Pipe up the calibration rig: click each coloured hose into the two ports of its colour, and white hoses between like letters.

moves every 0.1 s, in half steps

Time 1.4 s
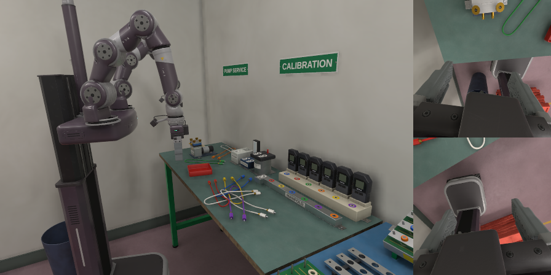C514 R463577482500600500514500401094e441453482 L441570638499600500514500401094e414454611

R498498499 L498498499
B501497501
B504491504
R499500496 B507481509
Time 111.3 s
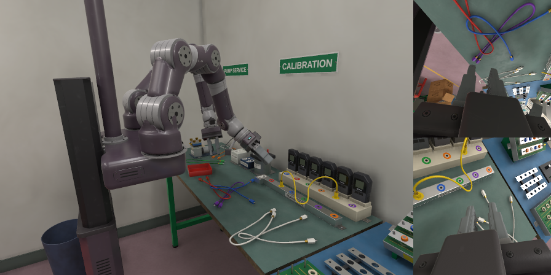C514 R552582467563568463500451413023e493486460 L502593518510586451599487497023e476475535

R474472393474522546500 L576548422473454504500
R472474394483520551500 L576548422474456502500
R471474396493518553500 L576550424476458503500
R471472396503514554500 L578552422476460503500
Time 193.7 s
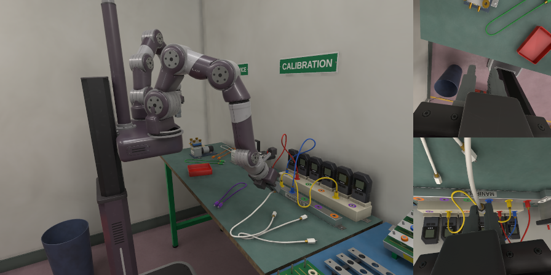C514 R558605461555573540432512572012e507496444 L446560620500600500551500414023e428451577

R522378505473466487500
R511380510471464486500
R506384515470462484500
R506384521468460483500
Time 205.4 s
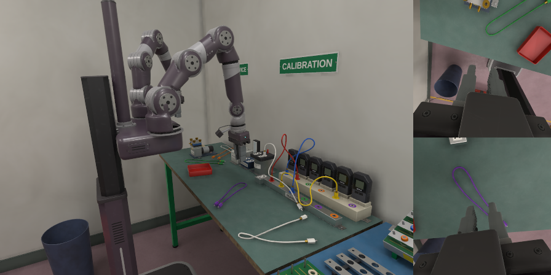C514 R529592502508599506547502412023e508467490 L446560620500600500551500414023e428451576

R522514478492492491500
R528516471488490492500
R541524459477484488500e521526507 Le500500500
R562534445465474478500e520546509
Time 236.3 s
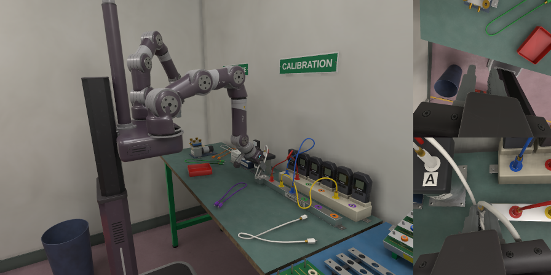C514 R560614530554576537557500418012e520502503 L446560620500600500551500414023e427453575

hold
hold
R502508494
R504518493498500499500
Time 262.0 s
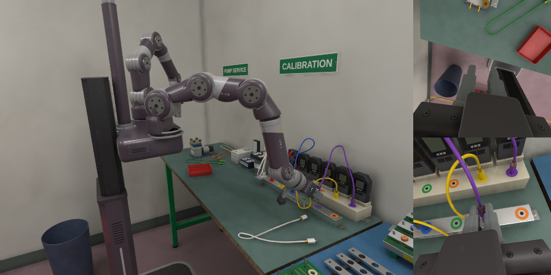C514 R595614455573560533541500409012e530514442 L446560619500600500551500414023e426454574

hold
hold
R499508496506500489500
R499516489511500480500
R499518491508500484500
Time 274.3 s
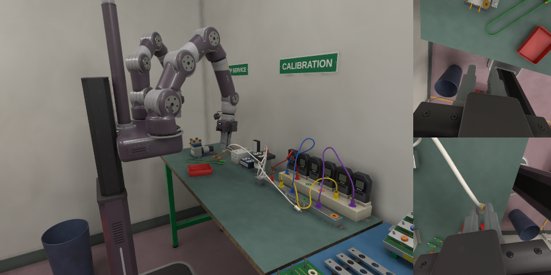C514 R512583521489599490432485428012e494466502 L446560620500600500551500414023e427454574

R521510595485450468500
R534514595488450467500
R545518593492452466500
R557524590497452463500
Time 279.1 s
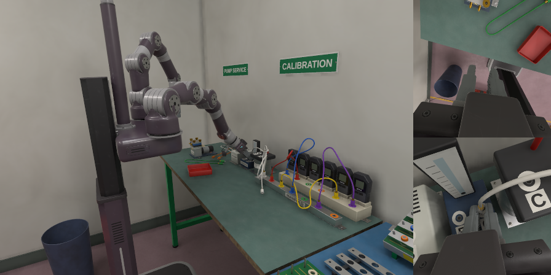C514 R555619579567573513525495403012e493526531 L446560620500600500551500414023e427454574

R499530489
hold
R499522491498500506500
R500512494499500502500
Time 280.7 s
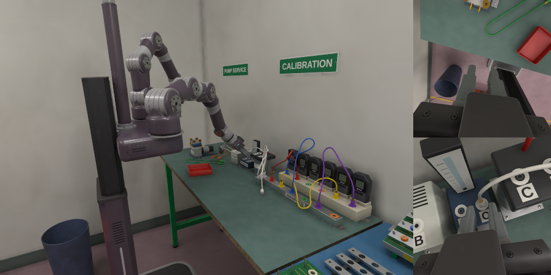C514 R549612578567573513525494403023e491517532 L446560620500600500551500414023e426454574

R435414466465496510500
R437422442454492519500
R441442416450490526500
R448462403451488533500
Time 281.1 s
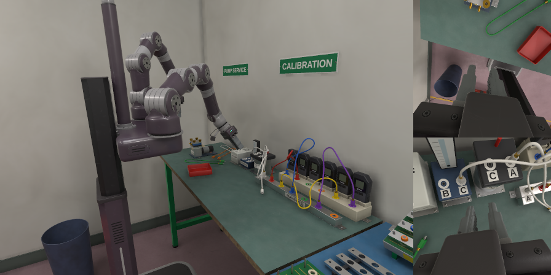C514 R536597564556582492535468412023e486497531 L446560620500600499551500414023e427454574

R451474398452486537500
R458482396457484543500
R466490392463484549500
R475500391470482553500
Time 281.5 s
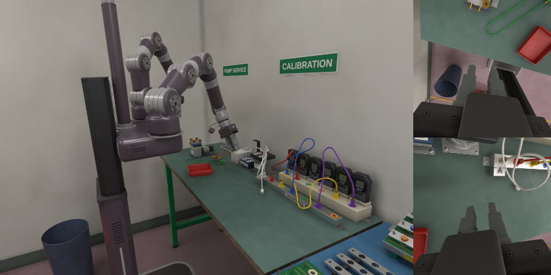C514 R528594542530591472558459429023e489486525 L446560620500600499551500414023e427454574

R483508391478480554500
R491516392488478555500
R498520392497478554500
R507526389503480549500
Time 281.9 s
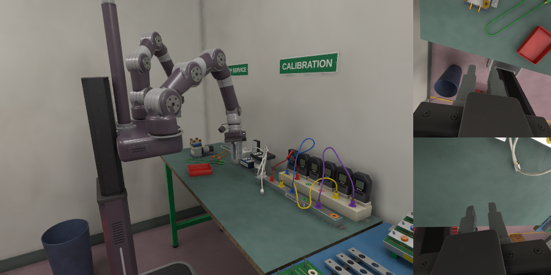C514 R527599519498595468580483443023e502484514 L446560620500600499551500414023e427454574

R512528392507482542500
R512526413506488527500
R510518438502494513500
R505508466
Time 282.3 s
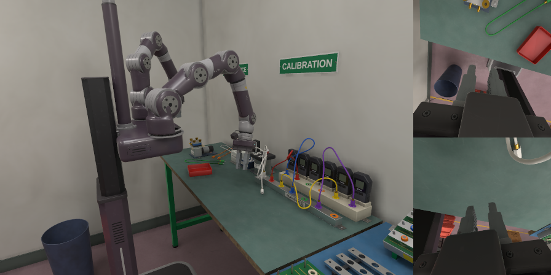C514 R529604502483594471586500449023e514487503 L446560620500600500551500414023e426454574

hold
R500500500500500500500
R500500500
hold
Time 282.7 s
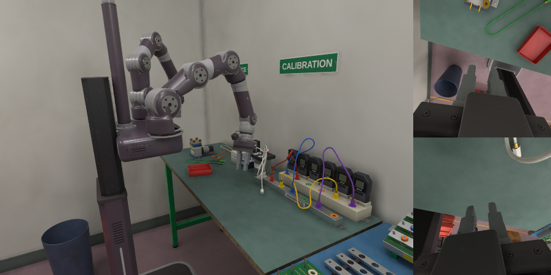C514 R530604502483594471586500449023e514487502 L446560620500600500551500414023e427454574

R501500496500498500500
R508510488498492499500
R517522480496482499500
R528532471496468501500
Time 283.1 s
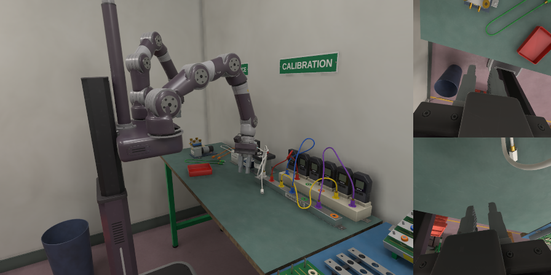C514 R532607499486594468591499458023e516490502 L446560620500600500551500414023e427454574

R536540468493456502500
R541544471491452501500
R544542481491452501500
R553536498494456500500
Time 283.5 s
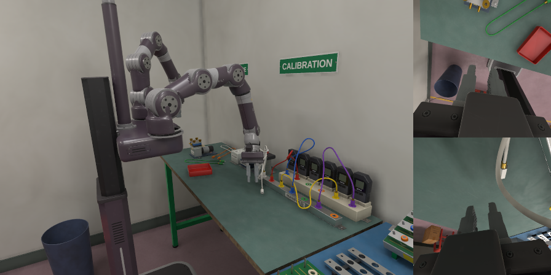C514 R542617494496591459600500491023e519500503 L446560620500600500551500414023e427454574

R556528514494464500500
R549516518496478499500
R537506516
R520500509
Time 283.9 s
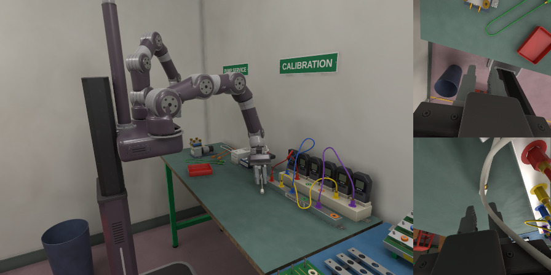C514 R551620498502590456600500504023e521508505 L446560620500600500551500414023e426454574

hold
hold
hold
R501512503498504499500
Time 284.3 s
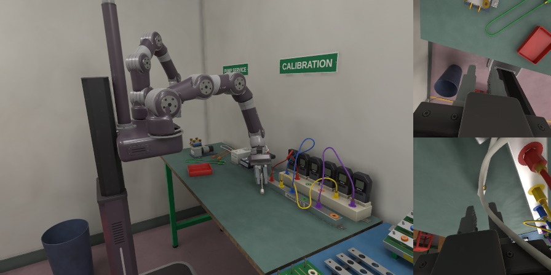C514 R552620498502590457600500504023e521508505 L446560620500600500551500414023e426454574

R504524508494510500500
R504530508492512499500
R504528508494510500500
R501526504496506501500
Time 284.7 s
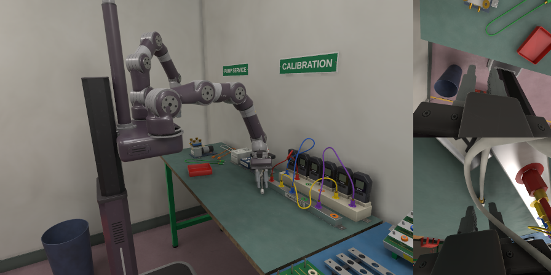C514 R553627500498588452600500496023e521518507 L446560620500600500551500414023e426454574

R498520499
R499512497
R501506498
hold
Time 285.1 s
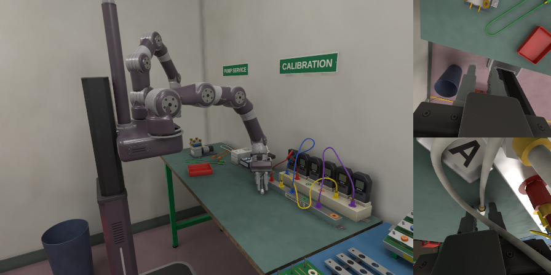C514 R553629500498587452600500496023e521522507 L446560620500600500551500414023e426454574

hold
hold
R499500497500500500477
hold
R498498499
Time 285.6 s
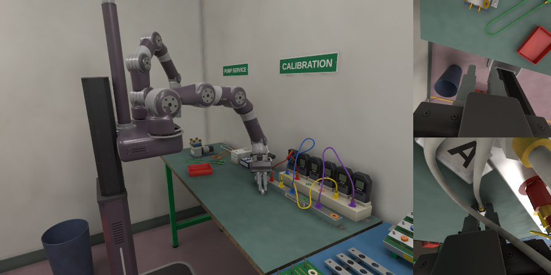C514 R553630500498588452600500496014e521522507 L446560620500600500551500414023e426454574

hold
R485490493
R466476482
R438464484506502496500
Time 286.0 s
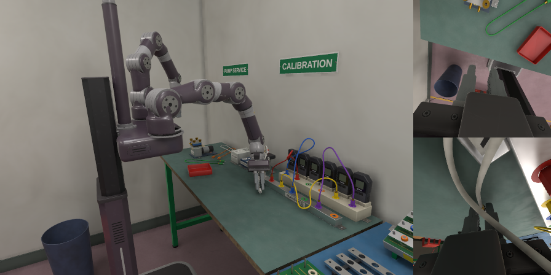C514 R548627498499588452600499496013e521518507 L446560620500600500551500414023e426454574

R410460494511508491500
R399460519518514489500
R408462556523518487500
R423462582526522485500
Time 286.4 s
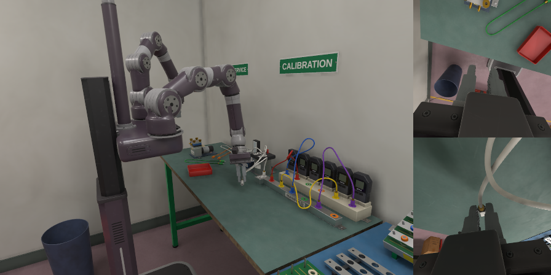C514 R528618506504594465598490485013e512500512 L446560620500600500551500414023e427454574

R435458595528522484500
R451444593531522483500
R465426587534524480500
R481408578537524478500e442412490 Le500502500
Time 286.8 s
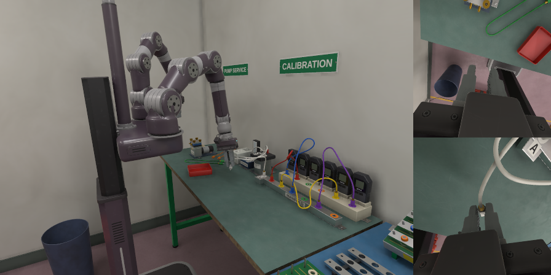C514 R519605526515598486592481465013e497485516 L446561620500600499551500414023e427454574

R494398563534524480500
R506392552534526480500
R517388545535526478500
R524386542535524478500
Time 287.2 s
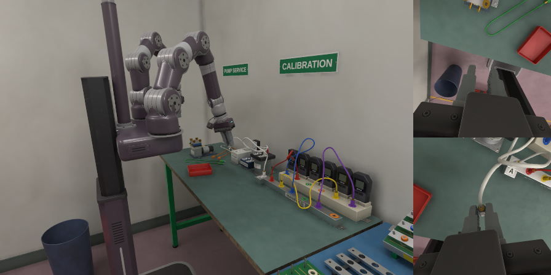C514 R521581538530595507580479443013e486467507 L446560620500600499551500414023e427454574

R531388540535524478500
R548404547535526478500
R569432558533524477500
R583476563533524477500
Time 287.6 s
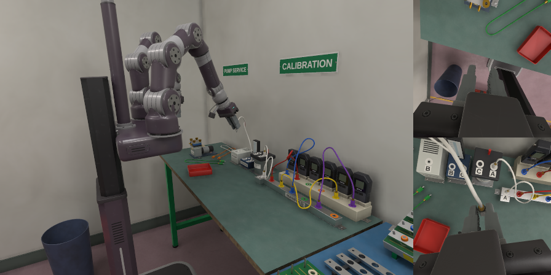C514 R533564549548585523564484425013e479462498 L446560620500600500551500414023e427454574

R590524559533524477500e520584515 Le500498500
R586560551530522478500
R580580545530520478500
R572586538530518480500
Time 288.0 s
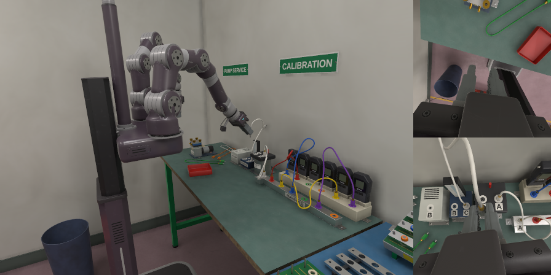C514 R552578561564571530549493413013e484484503 L446560620500600500551500414023e427454574

R565592532527516482500
R551586523520512485500
R534570513511506491500
R517542506506502496500
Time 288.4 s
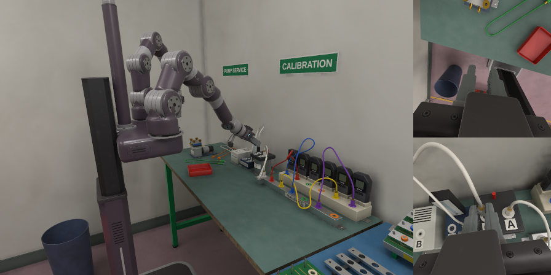C514 R562594566572561533541500409013e488510506 L446560620500600500551500414023e427454574

R504520499
hold
hold
hold
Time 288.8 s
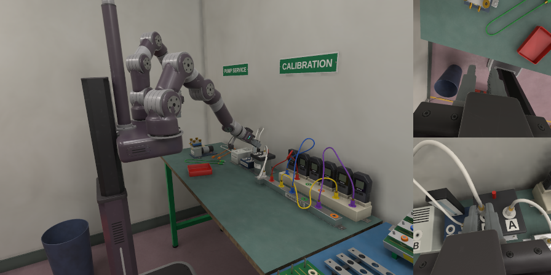C514 R562595566572561533541500409013e489513507 L446560620500600500551500414023e426454574

hold
hold
R501500498
hold
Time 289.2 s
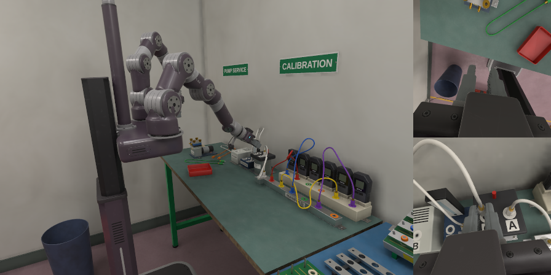C514 R562596566572561533541500409013e489513507 L446560620500600500551500414023e427454574

hold
hold
R499506496497500497500
R500514494494500494500
R499514496
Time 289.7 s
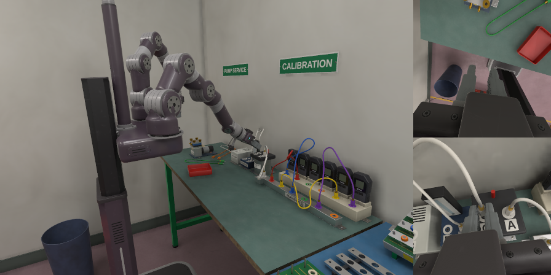C514 R562597565573560531541497409013e489515507 L446560620500600500551500414023e427454574

R501510496
R499506497
hold
hold
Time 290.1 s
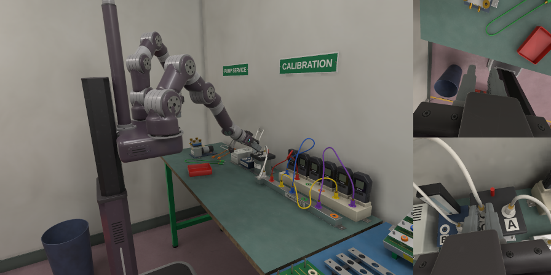C514 R562599565574560531541496409013e489517508 L446560620500600500551500414023e427454574

hold
hold
hold
R499496497
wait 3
R499500497
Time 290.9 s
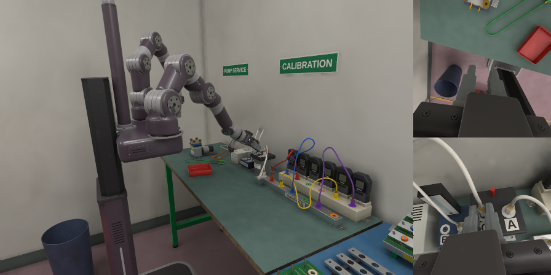C514 R562599565574560531541496409013e489516508 L446560620500600500551500414023e427454574

R501504498
R501508498
R499510496
R497514495499500502500
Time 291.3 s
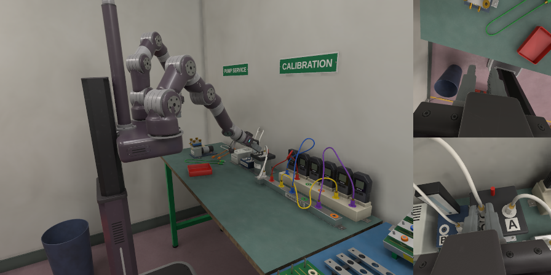C514 R563600566574560531541496409013e489518508 L446560620500600500551500414023e427454574

R496518492497500503500
R496524492496500505500
R497530491496500507500
R495534490
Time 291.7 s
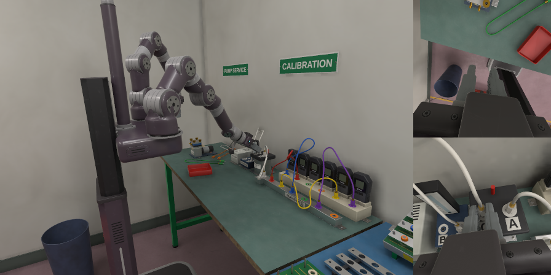C514 R562602566574560531541496409013e490519508 L446560620500600500551500414023e427454574

R496538488495500509500
R496534488
R495530490
R497522491496500505500
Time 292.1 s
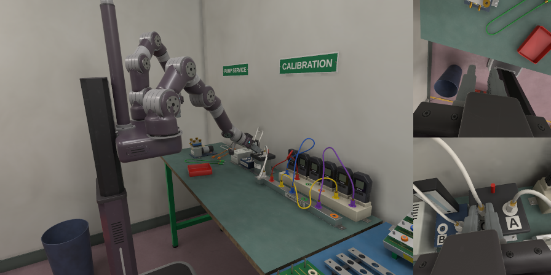C514 R562603566574560531541496409013e490520508 L445560620500600500551500414023e427454574

R498512493499500504500
R499502496499500502500e501494503
R499496496500500500500e501494503
R501494498e500496500
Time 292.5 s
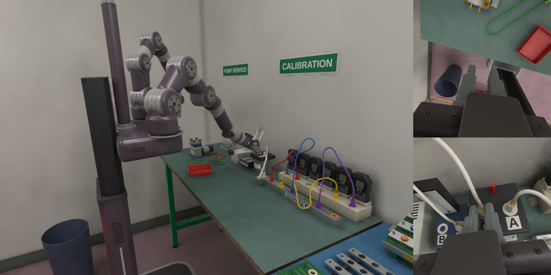C514 R562603566574560531541496409013e489519508 L446560620500600500551500414023e427454574

Re498498499
hold
hold
R499494497501500498510 L513498523513502494500
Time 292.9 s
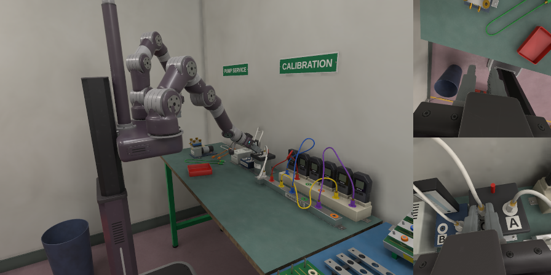C514 R562603566574560531541496409013e489519508 L446560620500600500551500414023e427454574

R497490495 L533496553527502488500
R479478487 L548488577540504481500
R462458481 L561476591549506478500
R447430476e466422481 L564462595554506476500e504506499
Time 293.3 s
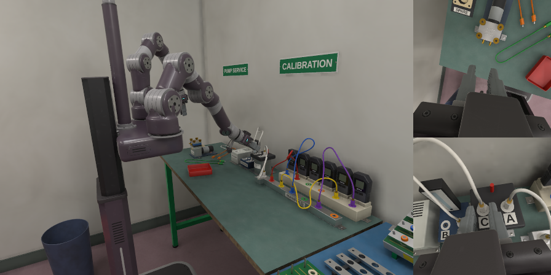C514 R558597564574559531541496409023e486514506 L456558636512596526549517414023e428455574

R440408470498502499500e464396482 L565450591555504474500e504514493
R447394470492510499500e480436491 L567438585556504472500e504510495
R459394465482518498500e473464487 L567430577556506472500e508504502
R462412437474522502500 L567420566555510474500
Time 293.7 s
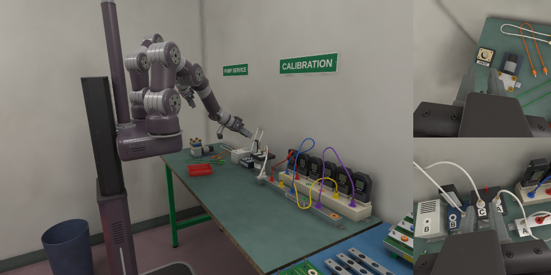C514 R548576558577560522535490407023e476496500 L470547655531575559551539424023e429456574

R460436405471524505500 L564416555556514478500
R460452384470526509500 L563414538557522487500
R460464378468528513500 L563420519556530497500
R459474375467528517500 L566422503556534504500
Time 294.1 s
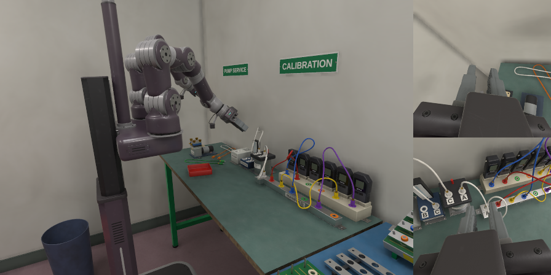C514 R539565536575567496520472406023e470482492 L484530664548544576545563436023e431458574

R461478376468528521500 L570426491555538505500
R470480374472528529500 L570430479554540507500
R478484373476528534500 L570438466554540509500
R487488374481526538500 L573444450553542511500
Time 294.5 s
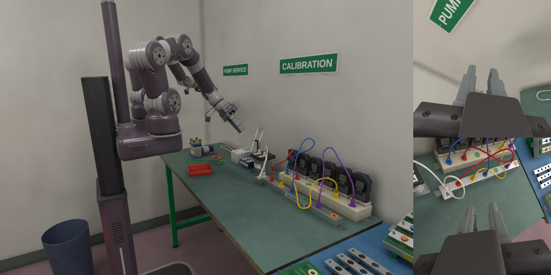C514 R532561510557576470510457410023e470472484 L500516661567517572525586456023e432459575

R494490376484524541500 L572452440553544511500
R503490377493522542500 L569462432551544512500
R508492379501518542500 L564476426549542516500
R510492381508514539500 L557500424545542523500
